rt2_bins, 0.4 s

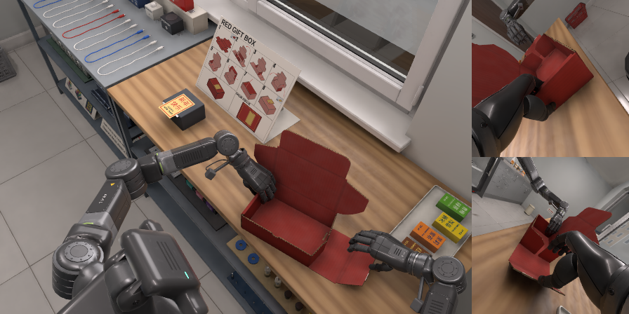R 542 -244 95, 5 47 -88, -4 88 47, 63, tips 14 5 124, 21 83 125, 4 83 126, -13 83 121, -28 86 109. L 567 108 35, 13 -13 -98, 7 99 -12, 3, tips 15 -43 122, 21 -62 125, 5 -61 124, -13 -60 120, -27 -60 109. Base. Camera -34 -258 1115, 50 38 -78, 60 -80 -1

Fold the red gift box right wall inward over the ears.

0 130 103 120 128 128 128 140 128 126 128 128 128 128 128 128 128 128 128 128 128 128 128 128 128 128 128 128 128 255 128 128 128 128 128 128 128 128 128 128 128 128 128 128 128 128 128 128
